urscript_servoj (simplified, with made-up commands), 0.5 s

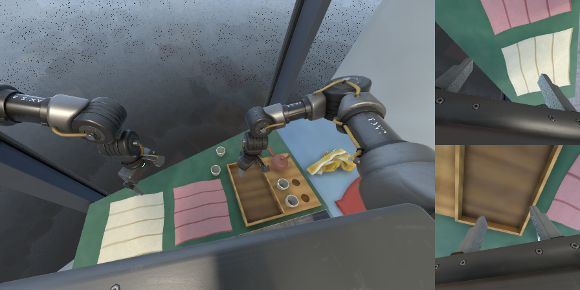R joints 85 29 -112 114 -70 -13 140, 428 -203 117, -1 0 -100, -55 84 0, 72. L joints 103 29 -116 130 -68 -3 -109, 400 204 222, 0 0 -100, -89 45 0, 110. Torso joints 824. Base. Camera 123 -12 733, 60 -10 -79, -16 -99 0
right: servoj([1.4832, 0.5059, -1.9526, 1.9934, -1.2134, -0.2350, 2.4498])
right: rq_move(88)
left: servoj([1.8027, 0.5070, -2.0164, 2.2732, -1.1917, -0.0514, -1.8970])
left: rq_move(0)
set_torso([0.824])
set_base([0.000, 0.000, 0.0000])

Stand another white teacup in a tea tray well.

right: servoj([1.4645, 0.1856, -1.9177, 1.6536, -1.2134, -0.1342, 2.2861])
right: rq_move(78)
left: servoj([1.8071, 0.5076, -2.0140, 2.2740, -1.1925, -0.0454, -1.8965])
set_torso([0.822])
set_base([0.000, 0.000, -0.0001])
